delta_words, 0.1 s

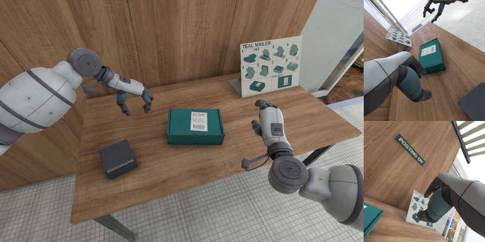R 284 443 441, 8 52 85, 6 -85 52, 32, tips 21 22 153, 22 94 155, 9 54 93. L -187 476 497, -1 100 1, -95 0 -32, 53, tips 21 -21 153, 30 -94 154, 5 -94 154. Base. Head 2 48. Camera 1450, 0 74 67, 100 0 0

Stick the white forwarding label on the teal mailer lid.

done
